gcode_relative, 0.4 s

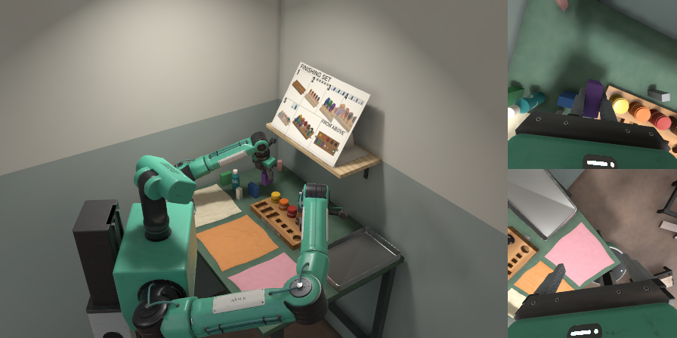R 534 68 266, 0 0 -100, 0 -100 0, 110. L 435 725 118, 18 18 -97, 67 -74 -1, 25. Base. Camera 299 -1094 1321, 3 84 -54, 100 -5 -1

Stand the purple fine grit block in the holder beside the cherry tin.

T2 G91 G1 X4.0 Y-66.2 Z0.4 A-0.1 B-0.4 C-4.5 S20.7
